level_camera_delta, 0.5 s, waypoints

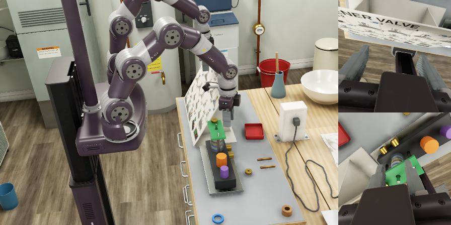R 148 911 1337, 1 100 1, -34 1 -94, 39. L 81 818 1664, 0 100 0, 7 0 -100, 94. Base. Camera 1131, -5 54 84, 100 9 0

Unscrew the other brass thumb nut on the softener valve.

R468501540501613502500 L500500500500500500500 B500500500
